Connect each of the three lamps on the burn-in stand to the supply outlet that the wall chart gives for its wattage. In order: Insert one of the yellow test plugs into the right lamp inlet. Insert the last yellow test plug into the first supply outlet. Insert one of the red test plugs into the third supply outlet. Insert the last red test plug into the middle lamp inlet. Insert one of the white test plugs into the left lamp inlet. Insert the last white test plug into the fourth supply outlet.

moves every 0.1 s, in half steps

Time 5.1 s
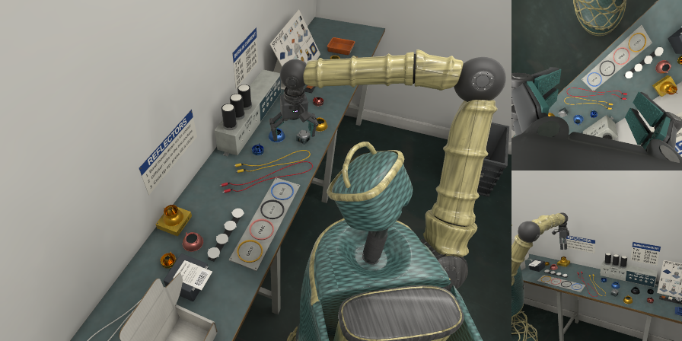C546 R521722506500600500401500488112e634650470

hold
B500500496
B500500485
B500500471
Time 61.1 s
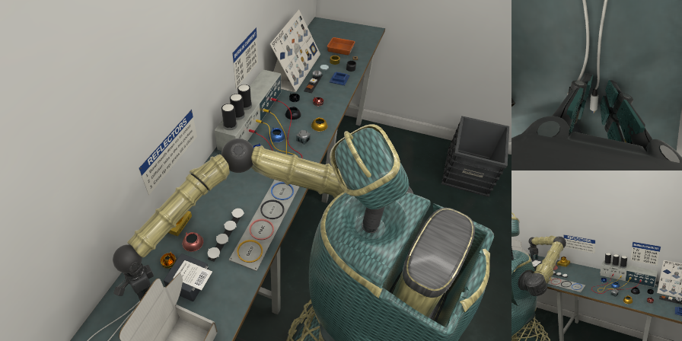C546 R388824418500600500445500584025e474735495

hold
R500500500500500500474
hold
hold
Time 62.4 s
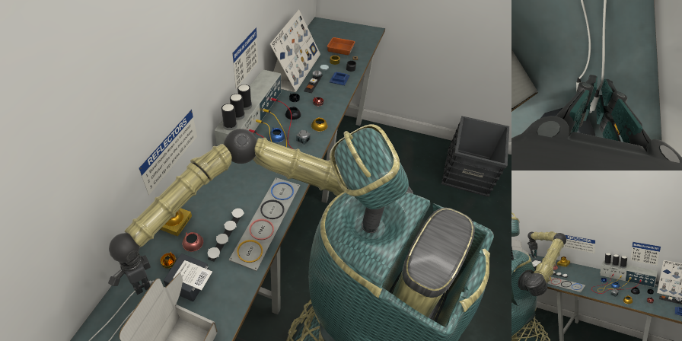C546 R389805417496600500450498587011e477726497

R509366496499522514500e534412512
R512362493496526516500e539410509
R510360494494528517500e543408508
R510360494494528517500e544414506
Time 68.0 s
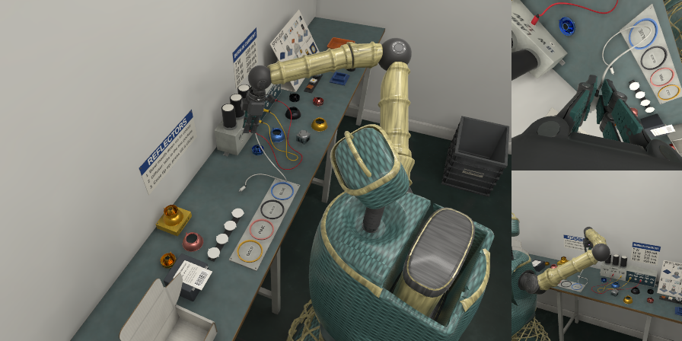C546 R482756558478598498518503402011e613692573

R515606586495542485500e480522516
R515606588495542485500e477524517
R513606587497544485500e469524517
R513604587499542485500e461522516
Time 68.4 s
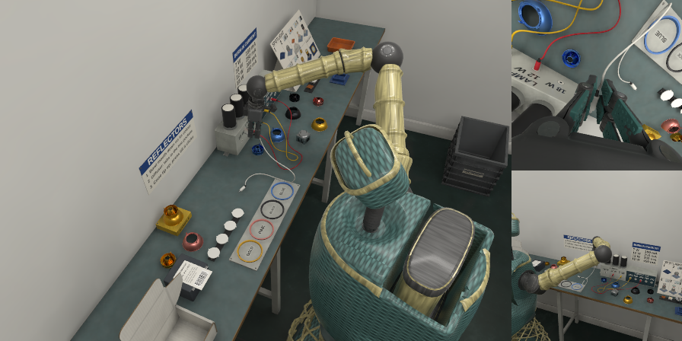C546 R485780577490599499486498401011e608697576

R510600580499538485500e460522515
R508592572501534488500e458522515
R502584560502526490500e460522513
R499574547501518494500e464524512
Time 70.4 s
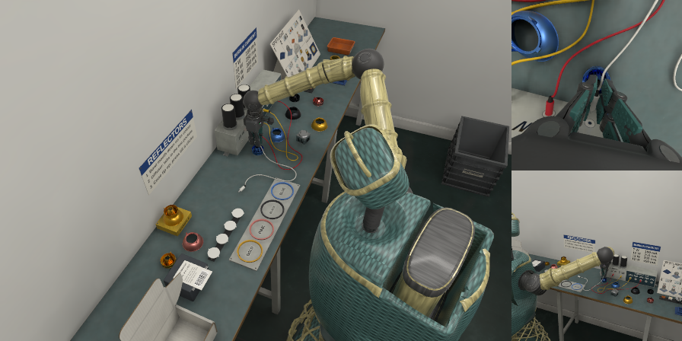C546 R485812599500600500458500409011e593706581

R478506499501502504500
R473506502501502504500
R474504504
R480502506501500502500
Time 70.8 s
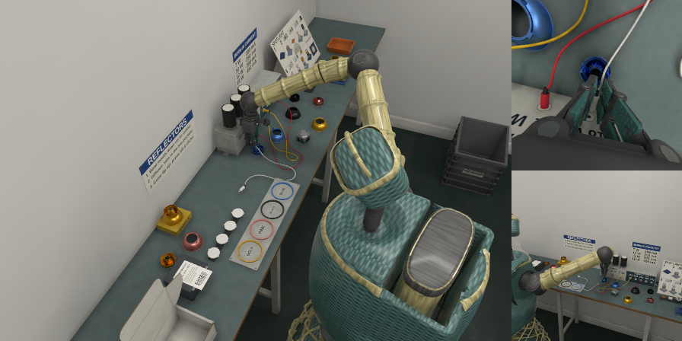C546 R480813599498600501457500410011e589707581

R484500507
R484498507e487506503
R484498507e487506503
R484500507e485504501
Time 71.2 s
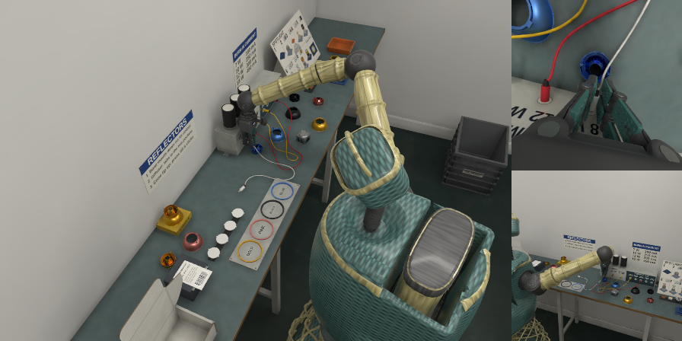C546 R477813600498600501457500409011e587707582

R486500507e488502499
R488500506e490502500
R491500504e494502501
Re496502501
hold
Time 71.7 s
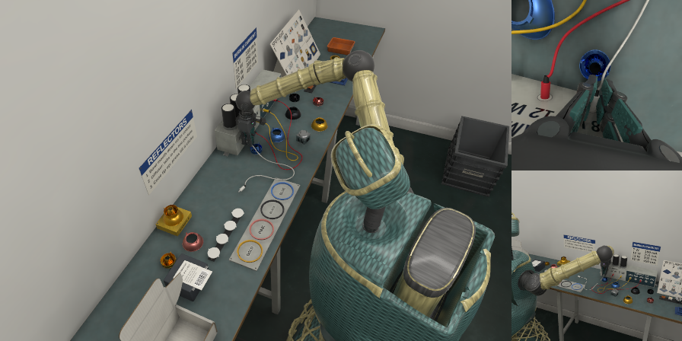C546 R476813601498600501458500409011e585708582

hold
R496500501
R500500498
R502500499
R500500498
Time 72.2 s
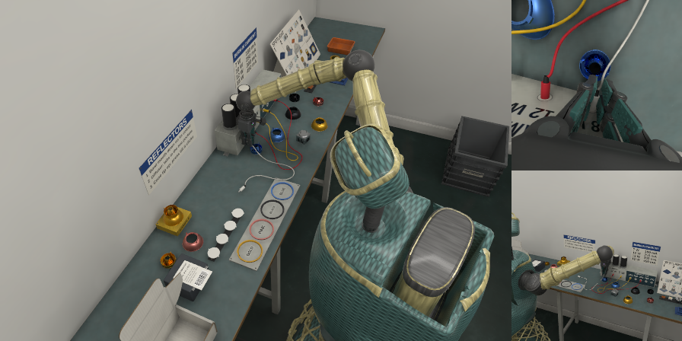C546 R476813601497600501457500410011e586707582

hold
R499500498500500500518
hold
hold
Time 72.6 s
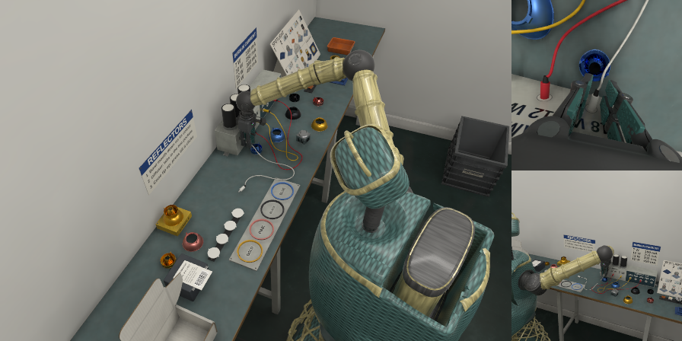C546 R476813601497600501457500410030e586707582

hold
R502498499
R505488497
R508472492500498500540
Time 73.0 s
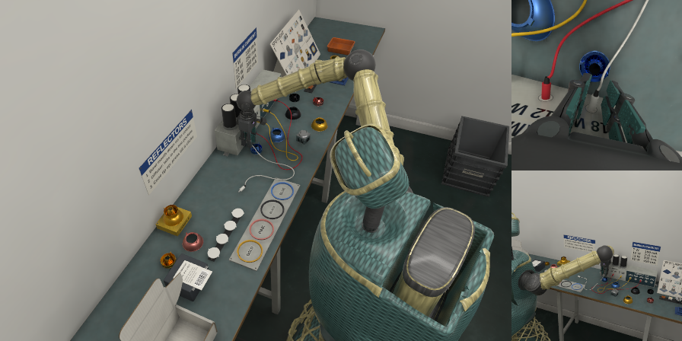C546 R477812600497600501457500410029e587707581

R515448479500494500540e530482493
R521430464502486500540e543474490
R520426439502472500526e546470486
R515432417502458500500e540472487
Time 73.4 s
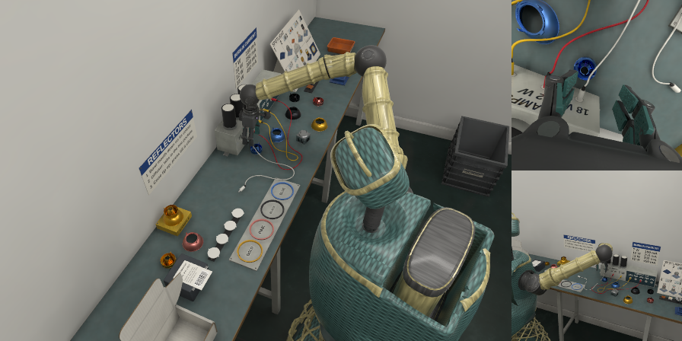C546 R480799593496600502468501405071e595702579

R507450399504446501500e526478487
R495464390504436501500e506482491
R483484387501430496500e479488493
R472504389499426494500e456494496
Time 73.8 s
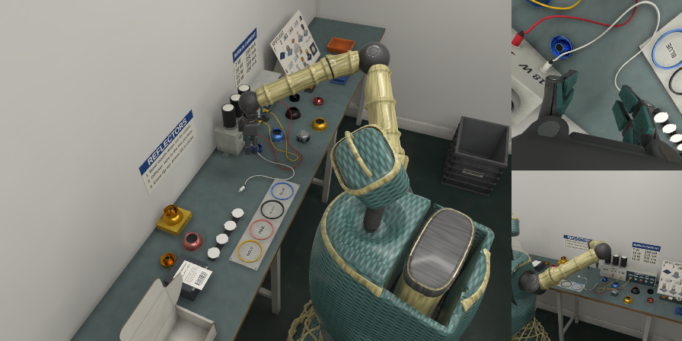C546 R479792567496600503520504402071e597697577

R470522392499428494500e443502499
R472530399497434493500e439504498
R477538413497444495500e440510501
R481544430497454495500e446514502
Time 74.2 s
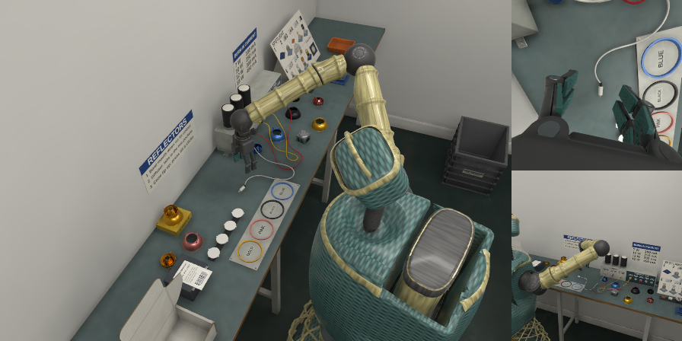C546 R474797549499600501558502418071e584698576

R487546452497468497500e458518505
R493546470498482500500
R497534485498492500500
R499522494
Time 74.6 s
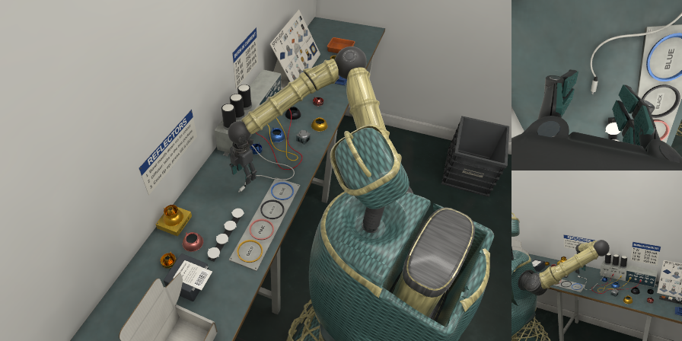C546 R473806542500600500571500429071e577701577

hold
R500502500
R500500500
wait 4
R500500500
hold
hold
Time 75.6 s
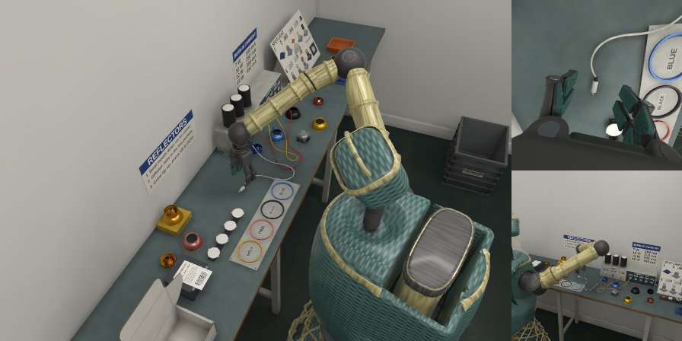C546 R472808542500600500571500429071e576701577

R500512500502496500466
R500528502502492500500
R501546502500488500500e491526512
R501556502500486502500e489534514
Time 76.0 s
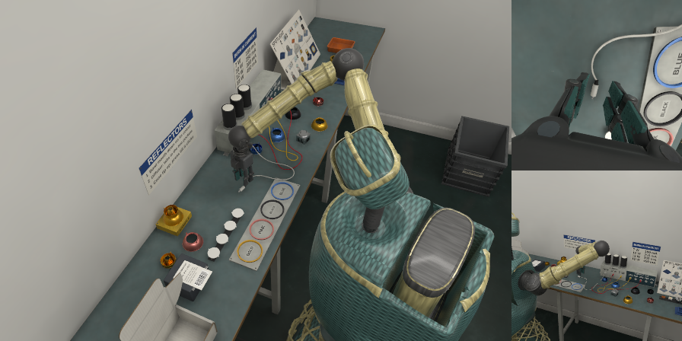C546 R472812542500600501573500432037e574704578

R500554502500490502500e487528511
R500544500
R499528498500498500500
R500518498
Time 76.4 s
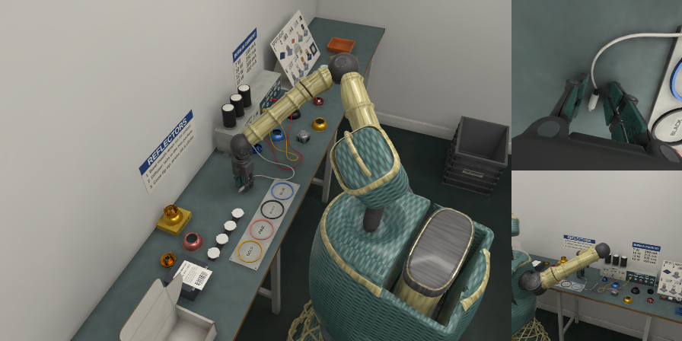C546 R472823543500600500577500437037e571709580

hold
hold
R500502500500500500462
hold
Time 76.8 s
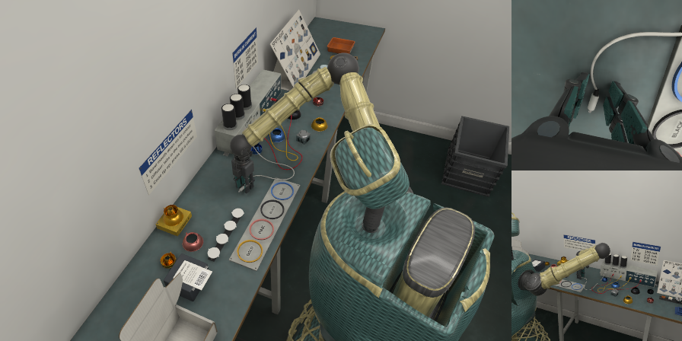C546 R472824543500600500578500437037e571709580

hold
hold
hold
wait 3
R500486500
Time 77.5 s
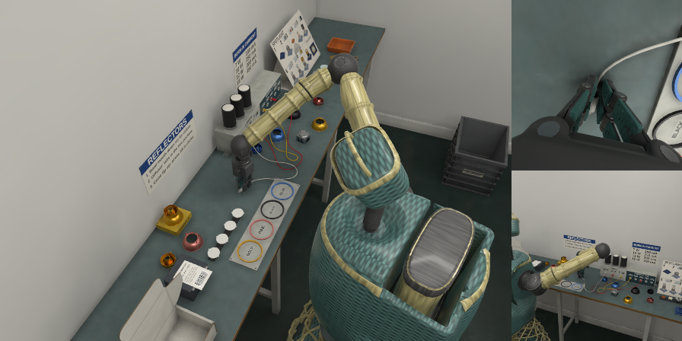C546 R473824543500600500578500437011e571709580

R501468502500502500500
R506438508500504500500e532478495
R512412511500508500500e546470494
R516388518500512500500e560462491
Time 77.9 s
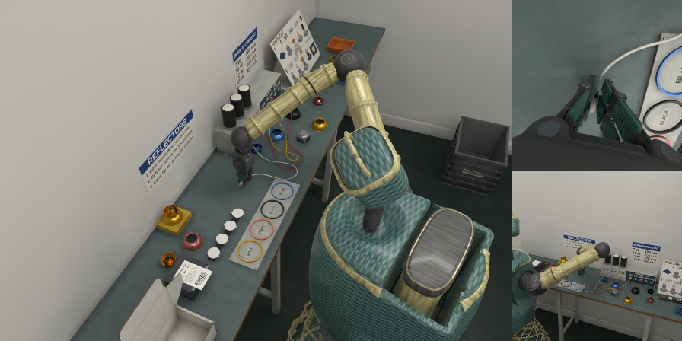C546 R474812544499600500576500435011e578704579

R521374523500514498500e565458486
R524372528500514498500e567460485
R525372533500516498500e565464484
R528374537500518498500e563468484
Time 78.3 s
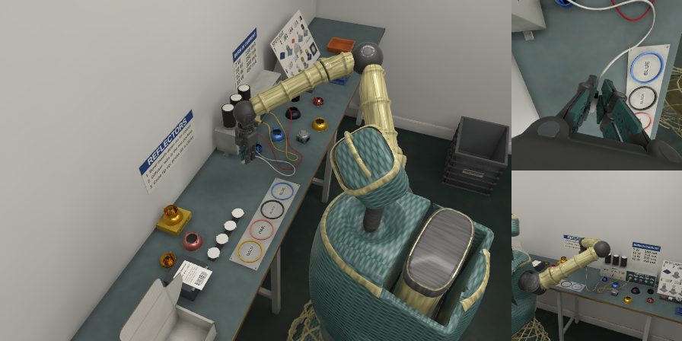C546 R479785550499600500568500427011e592696576

R529376542500518498500e559470483
R530376546500520498500e555472482
R533380553500520498500e553476484
R534384557500520498500e549480485
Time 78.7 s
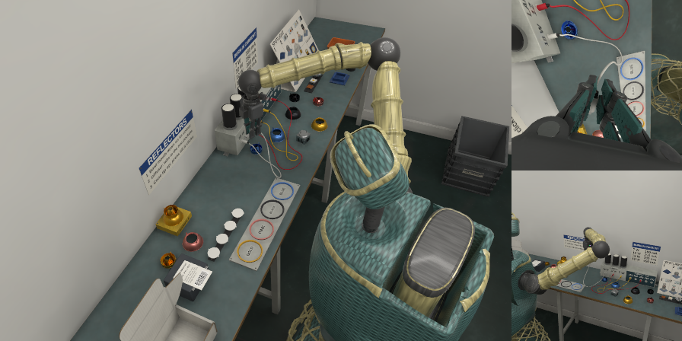C546 R486759560499600500557500418011e605691573

R536388566500520498500e542482485
R538396575502520499500e538486486
R541402581502522499500e534490487
R542412592500522498500e529494490
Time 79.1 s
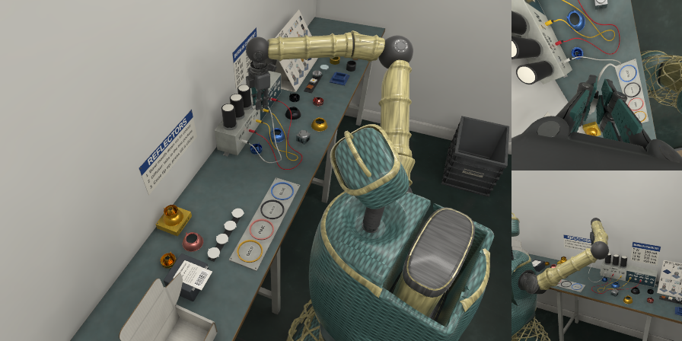C546 R494736575499600500544500410011e614688570

R544424603500522498500e524498493
R546440611502522499500e519502498
R547454616502520499500e514506501
R550470620502520499500e509508504
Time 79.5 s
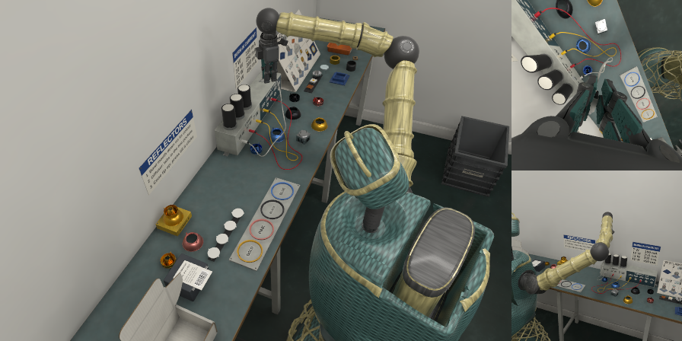C546 R504722598499600499530500405011e618689570

R549486624502522499500e506514508
R551502627502522499500e504518511
R551518625502520499500e499522514
R550532622502520499500e498526516
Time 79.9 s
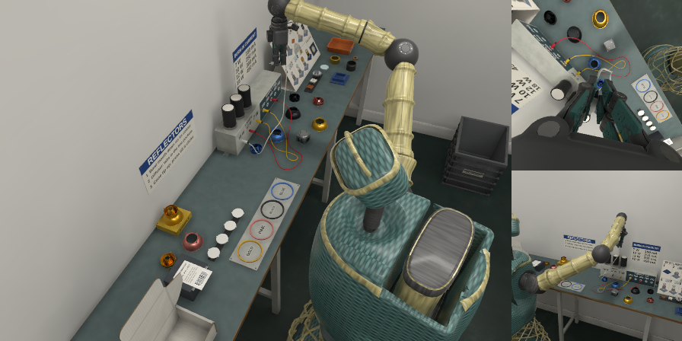C546 R514721621499600499516499401011e619693572

R547546618502520499500e495530519
R546558613502520499500e493532521
R545570609502520499500e491536521
R540580602502520500500
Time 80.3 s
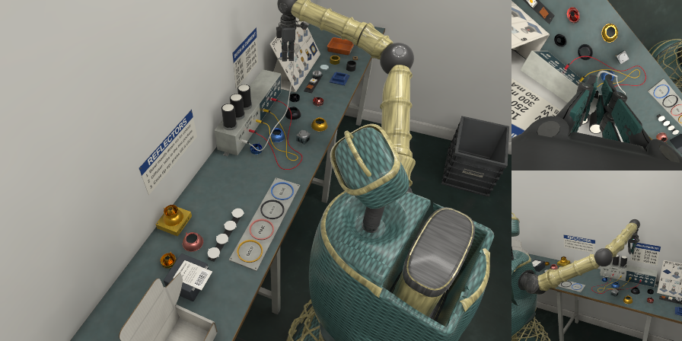C546 R524731646500600499502499400011e617699576

R535588596502520500500
R531598589502522499500
R526604582502522499500e480546526
R518612574502520499500e478550524
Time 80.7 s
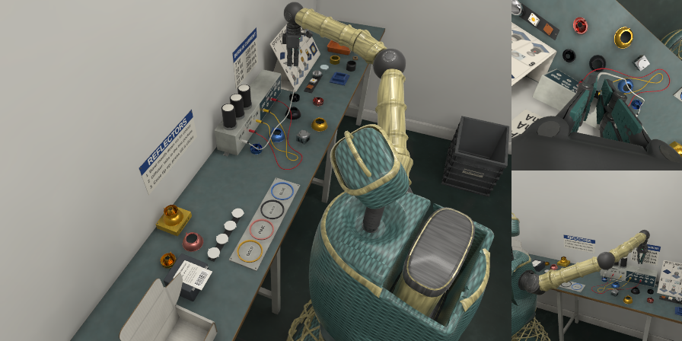C546 R531753668500600499485499401011e613708581

R511620568502520500500e474552523
R503624558502520500500e468552523
R496626551502520499500e464552520
R490626541504518499500e464552520
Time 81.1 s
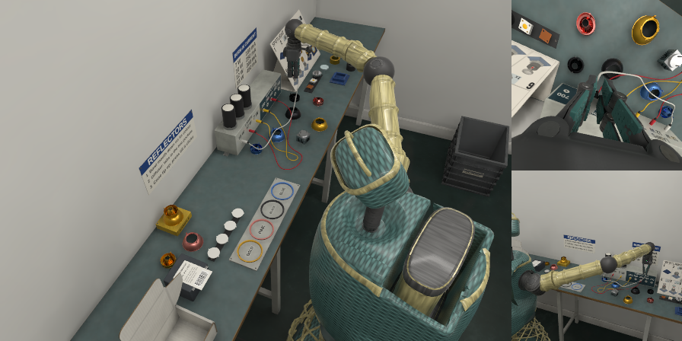C546 R533779682500600499470499405011e606719586

R484622533502516500500e461554520
R482610527502514500500e461552516
R481596520502512500500
R483578512
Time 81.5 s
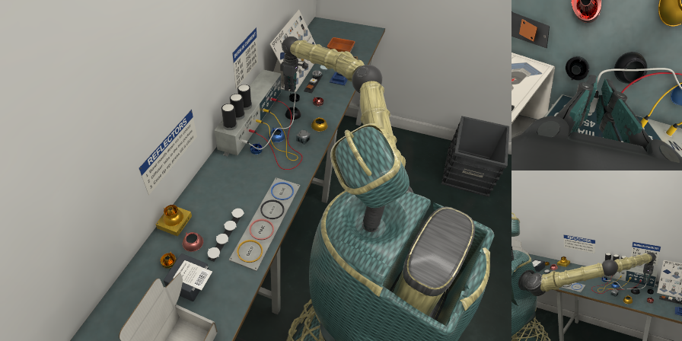C546 R530800687500600499461499408011e597729590

R486560507502504500500
R489538504
R493522503
R496508501
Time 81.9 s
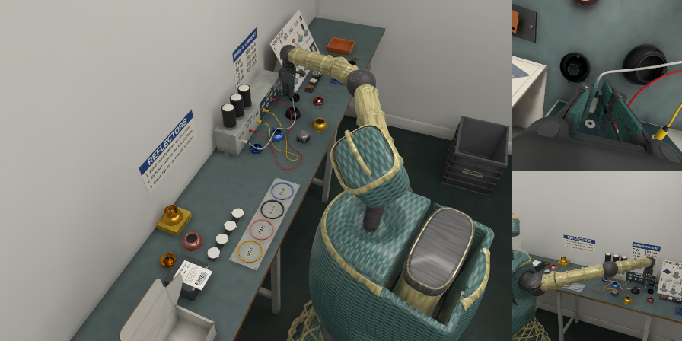C546 R527812690499600500459500409011e593734591

R499504498
hold
hold
R494500499
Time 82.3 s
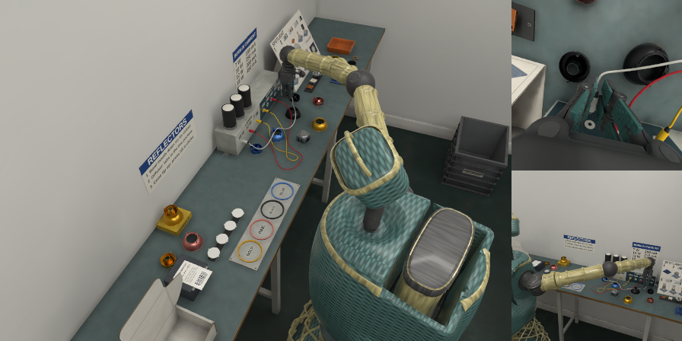C546 R527813690499600500459500409011e593734591

R486498499
R478498499500502500500
R476498498
R477498501
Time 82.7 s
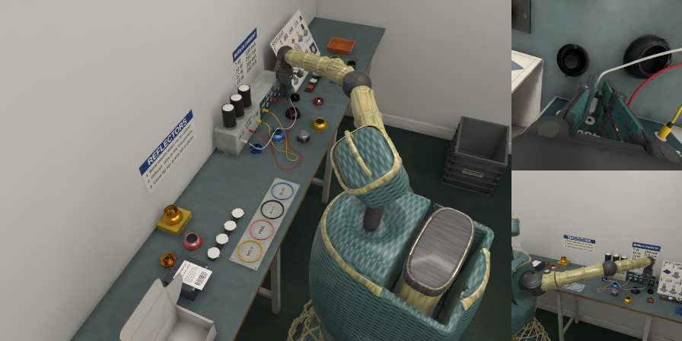C546 R523813690499600500458499409011e589735591

R481500504502500500500
R484500507
R487498505
R484496507
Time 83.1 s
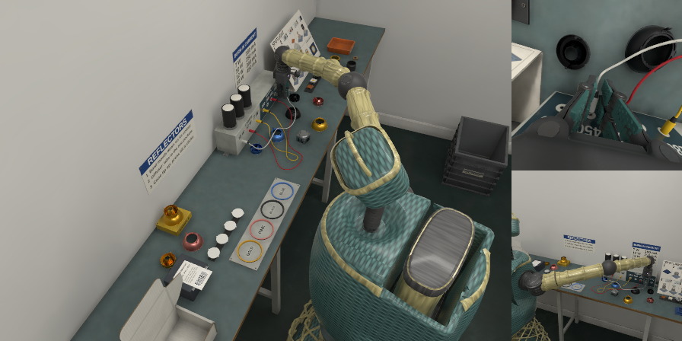C546 R520813691499600500458500409011e585737591

R480498508
R480502508
R482502508
hold
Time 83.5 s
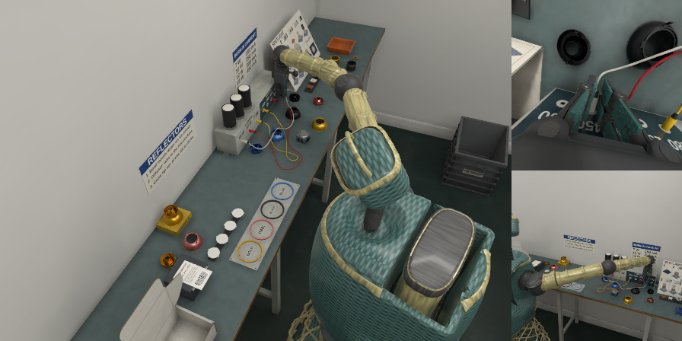C546 R518813691499600500458500409011e581738591

hold
R494502501
R498502500
R500502498
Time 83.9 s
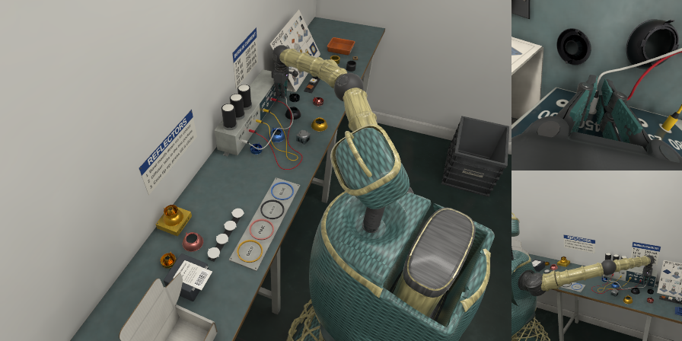C546 R518813691499600500458500409011e582737591

R500502498
hold
R498500500500500500518
hold
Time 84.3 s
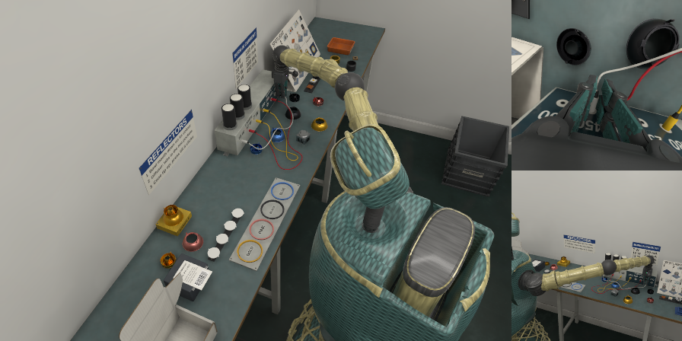C546 R518813691499600501458500409011e582737591

hold
R500498498
R500496498
R503488497
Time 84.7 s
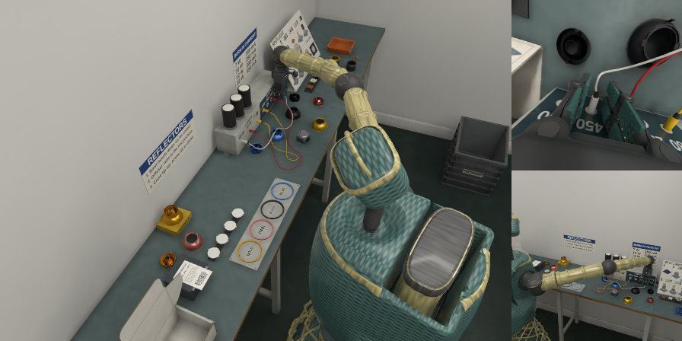C546 R518813691499600501457500409029e582737591

R508474494500500500540e518490500
R514450483500500500540
R521430472500500500536
R524412458
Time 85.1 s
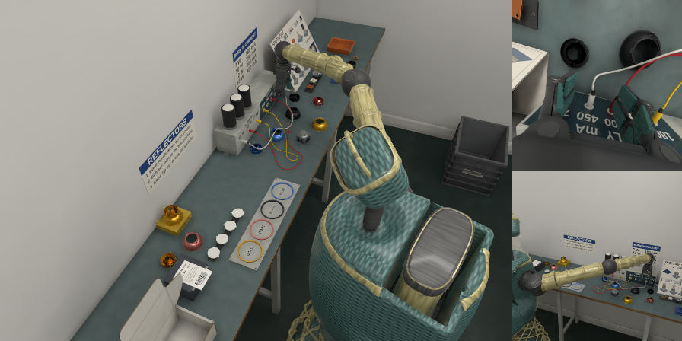C546 R521806689499600501457500410070e590731590

R529402445
R530402441499500498500e580446482
R530408443
R526424451
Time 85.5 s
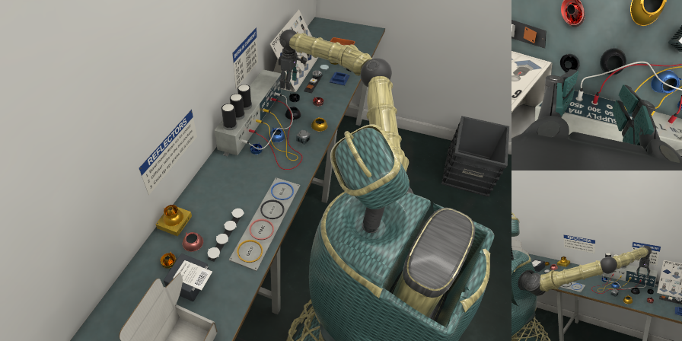C546 R528784677500600501457501410071e607718586

R522436458
R518446465
R513456472
R508472481
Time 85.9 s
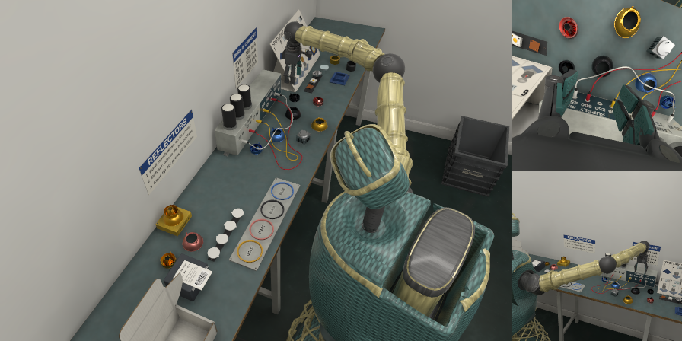C546 R531773670500600501458501409071e616713583

R505484489
R501490496
hold
R499498498
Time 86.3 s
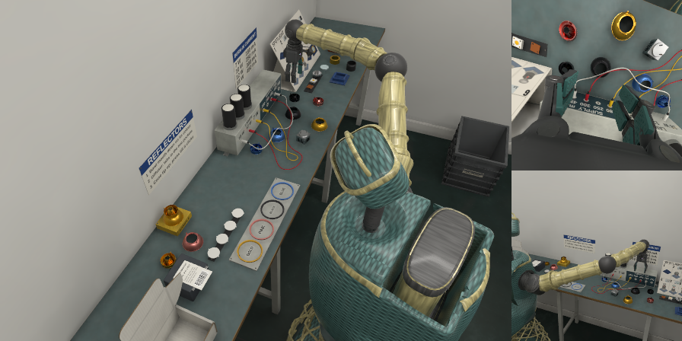C546 R533770669500600500457500410071e617712583

hold
hold
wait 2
R499496498
hold
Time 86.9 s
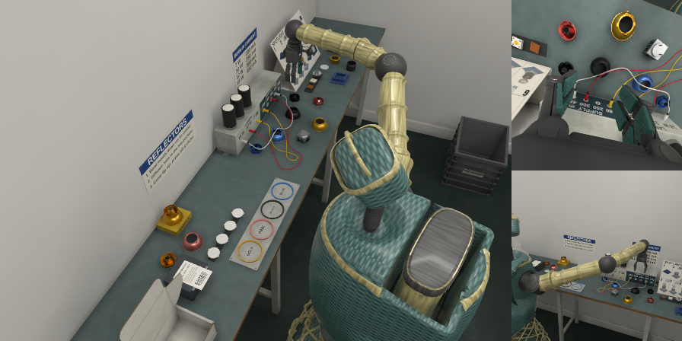C546 R532770668500600500457500410071e617712583

R499498498
hold
hold
hold
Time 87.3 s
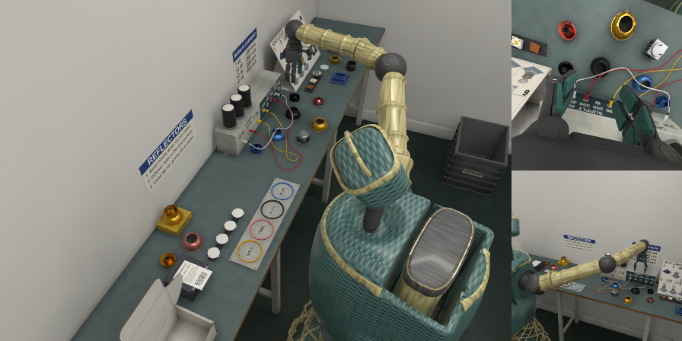C546 R532770668500600500457500410071e616712583

hold
hold
hold
hold
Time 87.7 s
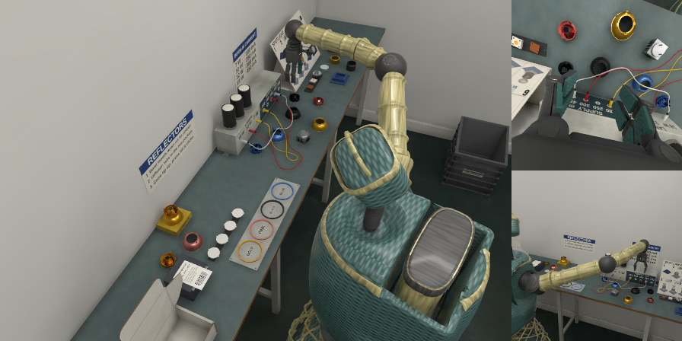C546 R532770668500600500457500410071e616712583

done
